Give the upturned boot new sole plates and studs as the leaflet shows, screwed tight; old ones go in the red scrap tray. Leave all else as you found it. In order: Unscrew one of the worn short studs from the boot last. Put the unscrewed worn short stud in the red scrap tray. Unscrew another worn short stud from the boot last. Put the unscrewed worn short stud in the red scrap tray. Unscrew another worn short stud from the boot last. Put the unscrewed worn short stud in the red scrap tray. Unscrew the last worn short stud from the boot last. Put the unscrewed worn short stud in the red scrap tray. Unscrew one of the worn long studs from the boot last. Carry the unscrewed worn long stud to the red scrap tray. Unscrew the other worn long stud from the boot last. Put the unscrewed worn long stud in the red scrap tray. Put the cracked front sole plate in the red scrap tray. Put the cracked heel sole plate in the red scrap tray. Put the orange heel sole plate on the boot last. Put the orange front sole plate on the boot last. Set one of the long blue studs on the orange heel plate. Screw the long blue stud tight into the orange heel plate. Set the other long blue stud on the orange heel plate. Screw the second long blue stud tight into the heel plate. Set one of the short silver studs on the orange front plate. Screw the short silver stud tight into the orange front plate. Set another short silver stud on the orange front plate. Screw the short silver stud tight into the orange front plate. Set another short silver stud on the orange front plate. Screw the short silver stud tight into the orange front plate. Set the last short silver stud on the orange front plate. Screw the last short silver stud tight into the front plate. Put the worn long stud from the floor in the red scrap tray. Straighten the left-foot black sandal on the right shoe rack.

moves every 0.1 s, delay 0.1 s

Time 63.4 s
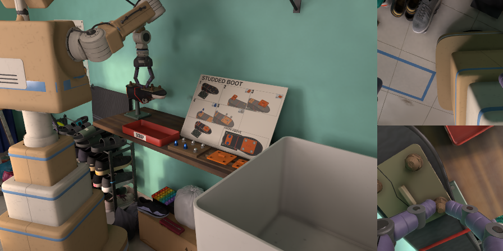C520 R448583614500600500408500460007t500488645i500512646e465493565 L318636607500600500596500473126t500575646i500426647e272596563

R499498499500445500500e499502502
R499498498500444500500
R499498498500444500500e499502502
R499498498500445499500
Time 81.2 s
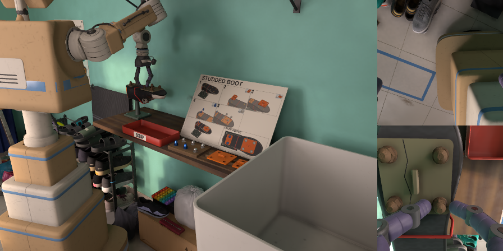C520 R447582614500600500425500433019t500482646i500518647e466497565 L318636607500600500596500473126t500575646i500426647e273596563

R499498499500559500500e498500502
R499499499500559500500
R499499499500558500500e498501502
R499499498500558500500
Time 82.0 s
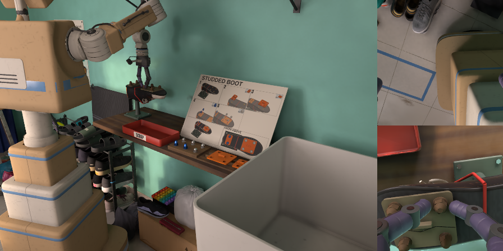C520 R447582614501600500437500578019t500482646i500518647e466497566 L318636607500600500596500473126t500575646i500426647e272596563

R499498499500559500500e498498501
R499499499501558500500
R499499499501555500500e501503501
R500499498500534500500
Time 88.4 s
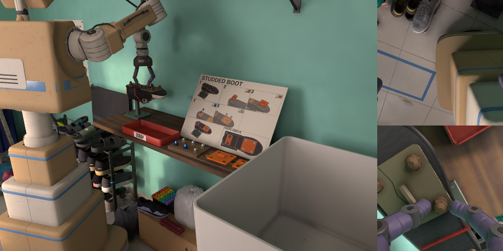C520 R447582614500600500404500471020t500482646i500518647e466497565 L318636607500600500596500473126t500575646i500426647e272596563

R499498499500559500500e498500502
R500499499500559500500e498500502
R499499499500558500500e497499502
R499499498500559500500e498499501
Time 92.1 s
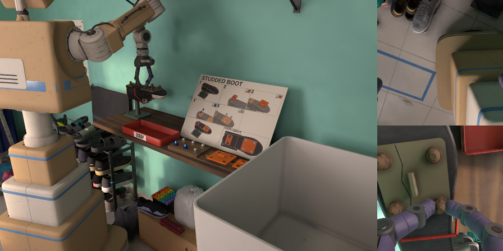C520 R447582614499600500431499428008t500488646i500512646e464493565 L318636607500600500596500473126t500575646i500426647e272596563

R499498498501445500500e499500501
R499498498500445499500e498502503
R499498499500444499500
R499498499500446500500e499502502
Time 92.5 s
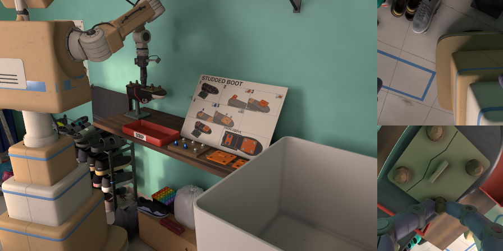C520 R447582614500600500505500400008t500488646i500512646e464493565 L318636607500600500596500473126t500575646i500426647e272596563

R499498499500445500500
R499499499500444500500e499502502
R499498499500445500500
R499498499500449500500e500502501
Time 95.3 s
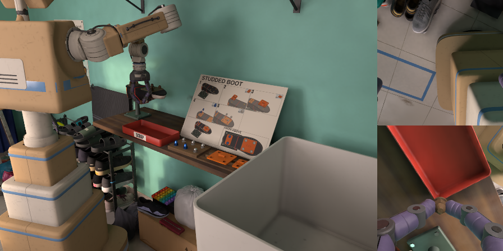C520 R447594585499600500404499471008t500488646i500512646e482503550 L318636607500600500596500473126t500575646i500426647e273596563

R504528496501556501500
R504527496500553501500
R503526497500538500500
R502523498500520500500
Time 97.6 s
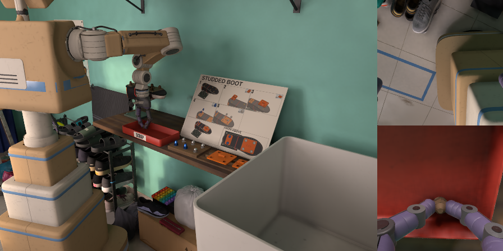C520 R450625583500600500424500565008t500488646i500512647e483524554 L318636607500600500596500473126t500575646i500426647e273596563

Rt500495500i500504500
Rt500495500i500505500
Ri500503500
Rt500499500
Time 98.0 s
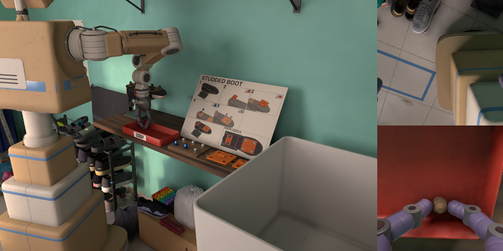C520 R450625583500600501424500565018t500482646i500517647e483524554 L318636607500600500596500473126t500575646i500426647e273596563

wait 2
R499496500
R499488500500501500500
R499477499500504500500e502484497
R499464499500511501500
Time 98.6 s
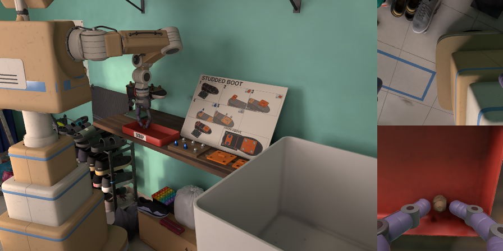C520 R450623583500600501425500566020t500481646i500518647e483523554 L318636607500600500596500473126t500575646i500426647e273596563

R499454499501519502500
R497446500501524502500
R496442500499525501500e497463491
R495440501498526500500e490453494
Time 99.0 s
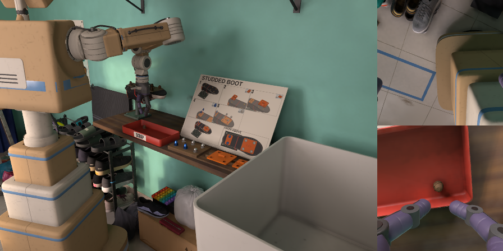C520 R449605583498600503443497582020t500481646i500518647e486513548 L318636607500600500596500473126t500575646i500426647e273595563

R496441503498526499500e488454493
R502445514498526499500e483459498
R509455526498526499500e480467506
R516471539498526499500e479481517
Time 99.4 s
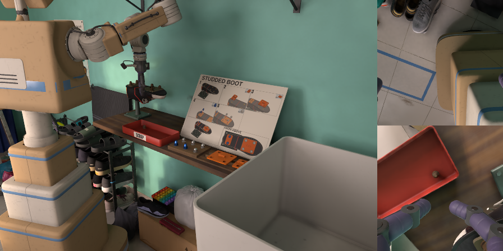C520 R449581586500600501477498597020t500481646i500518647e481495545 L318636607500600500596500473126t500575646i500426647e273596563

R520490543499524500500e482496524
R517508534500520500500
R512518522501515499500
R505520510501508499500
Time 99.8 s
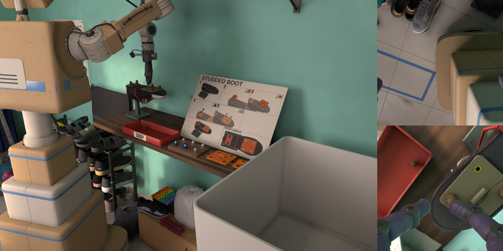C520 R456576602499600499512501599020t500481646i500518647e474491553 L318636607500600500596500473126t500575646i500426647e273596563

R501516502
R499509499
hold
hold
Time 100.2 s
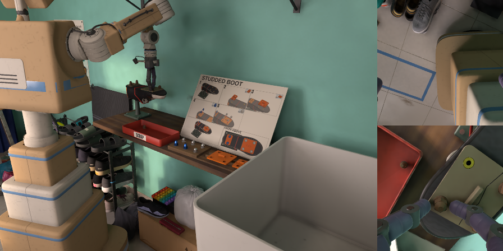C520 R458583605500600500519500598020t500481646i500518647e474495556 L318636607500600500596500473126t500575646i500426647e272596563

hold
Rt500506500i500494500
hold
Rt500506500i500494500
Ri500494500
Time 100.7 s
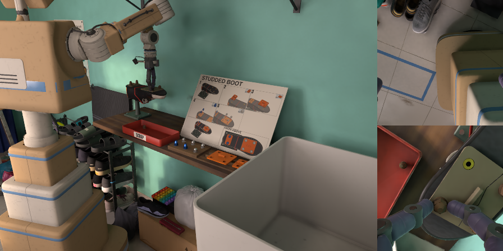C520 R458583605500600500519500598015t500484646i500516647e474496556 L318636607500600500596500473126t500575646i500426647e272596563

Rt500508497i500488495
Rt500517492i500476488
Rt500523487i500468480
hold
R499498499500488500500t500523488i500468481
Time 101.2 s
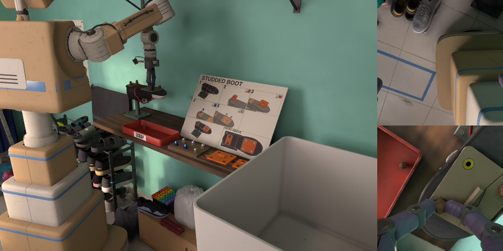C520 R458583605500600500519500598008t500487646i500512647e474496556 L318636607500600500596500473126t500575646i500426647e272596563

R500498499500467500500
R500498499500451500500e495493501
R499498499500445500500
R499498499500444500500e498498501
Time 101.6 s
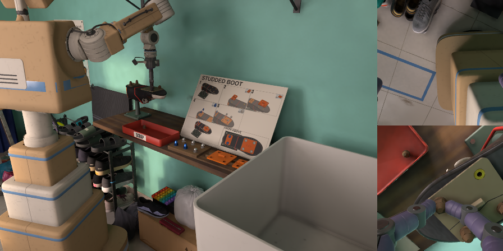C520 R458583605500600500478500598007t500488646i500512646e474494556 L318636607500600500596500473126t500575646i500426647e272596563

R500498499500444500500
R499498500500444500500
R499498500500445500500e499501502
R499498499501445500500
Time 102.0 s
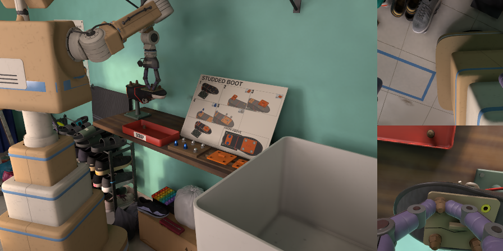C520 R458583605500600500414500551007t500488646i500512646e473493556 L318636607500600500596500473126t500575646i500426647e272596563

R499498499501444500500e500501501
R499498499500446499500
R499498500500446499500
R499498499500445500500e500503502
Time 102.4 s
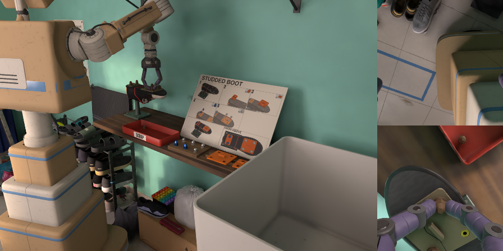C520 R458583605500600500404500473007t500488646i500512646e473493556 L318636607500600500596500473126t500575646i500426647e273596563

R499498499500445500500
R499498499500445500500
R499498499501445500500e500501501
R499498499501445500500
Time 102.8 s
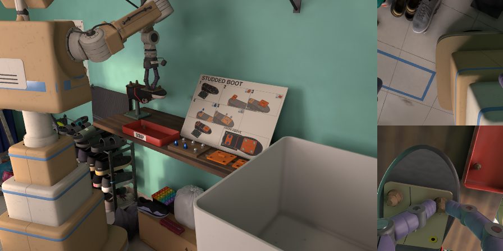C520 R458583605500600500454500411007t500488646i500512646e473493556 L318636607500600500596500473126t500575646i500426647e272596563

R499498499500445500500e500502502
R499498499500445499500
R499498499500445500500
R499498499500445500500e500502501
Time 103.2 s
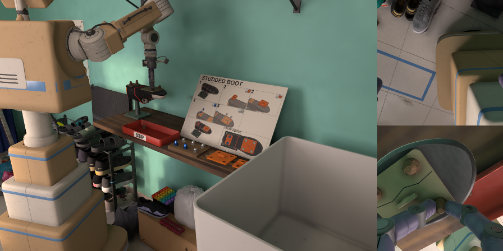C520 R458583605500600500522500402007t500488646i500512646e473493556 L318636607500600500596500473126t500575646i500426647e273595563

R499498499500444500500
R499498499500444500500e500502501
R499498499500445500500
R499498499500457500500
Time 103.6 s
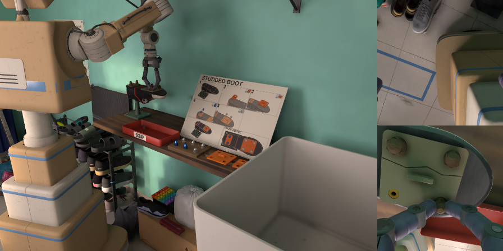C520 R458583605500600499591500458007t500488646i500512646e473493556 L318636607500600500596500473126t500575646i500426647e272596563

R499498499501479500500
hold
hold
Rt500517492i500475487
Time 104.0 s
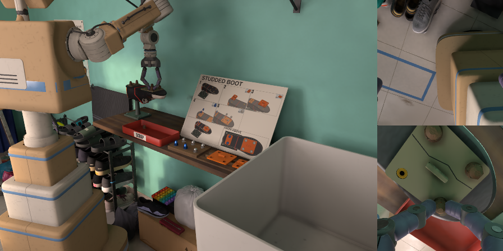C520 R458583605500600500600500496007t500488646i500512646e473493556 L318636607500600500596500473126t500575646i500426647e272596563

R499498499500501500500t500506498i500491497
R500498499500504500500t500499500i500501500
R500498499500510500500t500497500i500503500
R499498499500529500500t500495500i500505500
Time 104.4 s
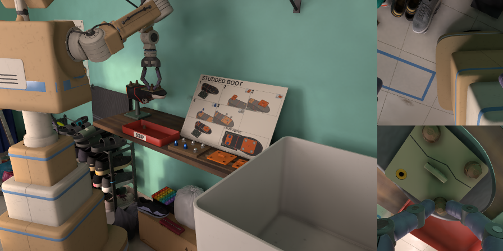C520 R458583605500600500600500492011t500486646i500513647e473493556 L318636607500600500596500473126t500575646i500426647e272596563

R499498499500548500500t500495499i500505499
R499499499500556500500t500497500i500503500
R499499498500558500500
R499499498500559500500
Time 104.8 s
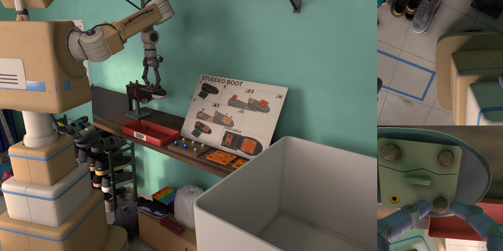C520 R458582605500600500572500431020t500481646i500518647e474495556 L318636607500600500596500473126t500575646i500426647e272596563

R500499499500558500500e499501502
R499499499499558500500
R499498499500559500500e499501502
R499499499500558500500e499499501
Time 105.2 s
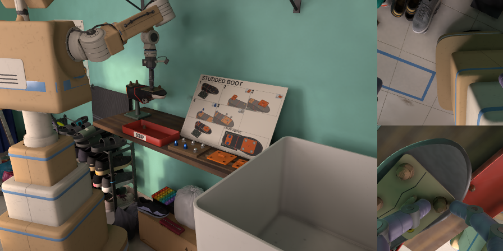C520 R458583605500600500494500400021t500481646i500518647e475497556 L318636607500600500596500473126t500575646i500426647e272596563

R499498499500558500500
R499498499500558500500e498500502
R499499499500559500500e498498501
R499499499500559500500
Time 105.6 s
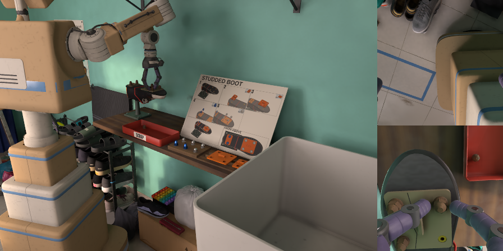C520 R458583605500600500421500439021t500481646i500518647e475497556 L318636607500600500596500473126t500575646i500426647e273596563

R499498499500559500500e499501502
R499499499500559500500e498499502
R499498499500559500500
R499499499500558500500e499501502
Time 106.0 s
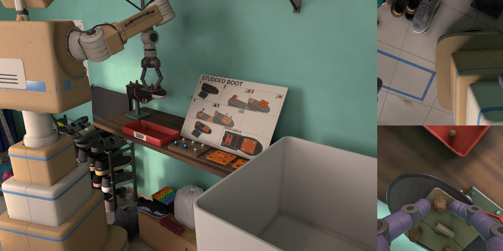C520 R458583605500600500402500520021t500481646i500518647e475497556 L318636607500600500596500473126t500575646i500426647e272596563

R500499499500559500500e498499502
R499498499500558500500
R499499499500559500500e498499501
R500499499500558500500
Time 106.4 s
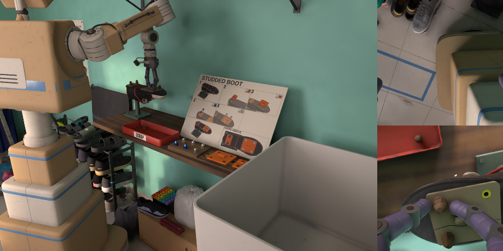C520 R458583605500600500452500588021t500481646i500518647e475497556 L318636607500600500596500473126t500575646i500426647e273595563

R499498499500559500500e500502501
R499499499500559500500e499500502
R499499499500555500500
R499498499500535500500
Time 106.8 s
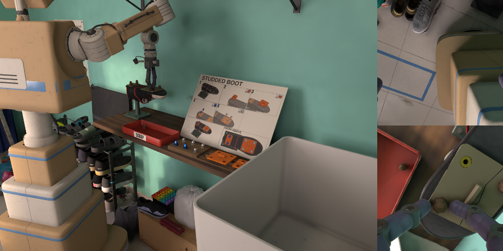C520 R458583605500600499534500594020t500481646i500518647e475497557 L318636607500600500596500473126t500575646i500426647e272596563

R499499499500514500500
hold
hold
Rt500505500i500494500
hold
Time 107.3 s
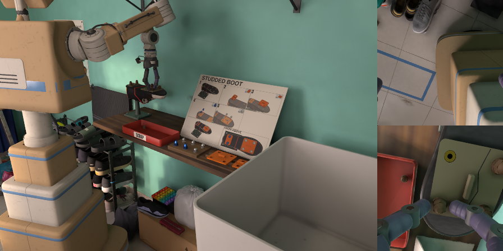C520 R458583605500600499554501584020t500481646i500518647e475498557 L318636607500600500596500473126t500575646i500426647e273596563

Rt500505500i500494500
Rt500505500i500494500
Rt500504498i500493497
Rt500511495i500483492
Rt500518490i500474485
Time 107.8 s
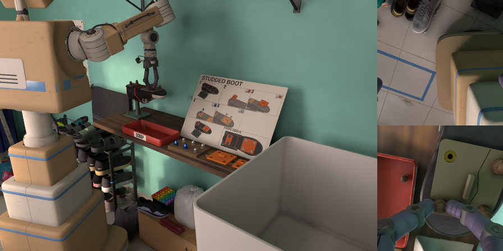C520 R458583605500600499553500585010t500486647i500513648e475498557 L318636607500600500596500473126t500575646i500426647e272596563

Rt500519491i500473485
R499498498501496500500t500519491i500473485
R499498499501476500500e497494500
R499498499500454500500
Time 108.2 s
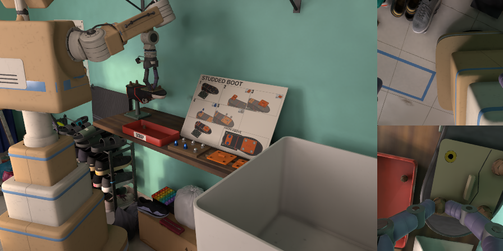C520 R458583605500600500551500586008t500487646i500512646e475498556 L318636607500600500596500473126t500575646i500426647e272596563

R499497499500443500500
R500498499500440500500
R500498499500441500500e494491501
R499497499500441499500
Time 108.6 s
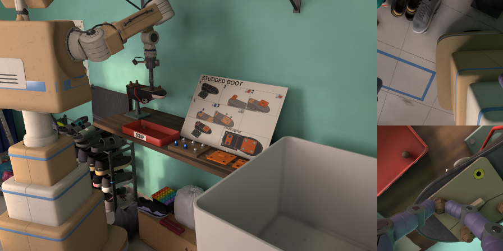C520 R458583605500600500478500598008t500487646i500512646e474495556 L318636607500600500596500473126t500575646i500426647e272596563

R499497499500441499500e498498501
R500498499500440500500
R500498499500441500500e501502500
R499498499500440500500
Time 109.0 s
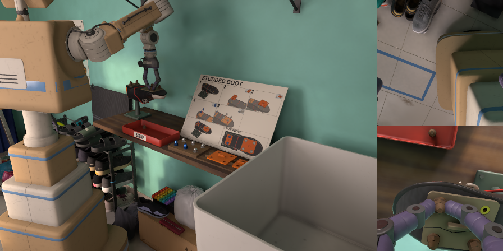C520 R458583605500600500412500547008t500488646i500512646e473493556 L318636607500600500596500473126t500575646i500426647e273596563

R499498499500440500500
R499497499500440500500e500501501
R499497499500442500500
R499498499500440500500e500502501
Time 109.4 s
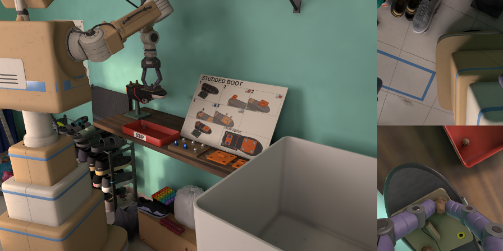C520 R458583605500600500404500472008t500487646i500512646e473493556 L318636607500600500596500473126t500575646i500426647e272596563

R499498499501440500500
R499498499501442500500e499500501
R499498499500441500500
R499498499500440500500
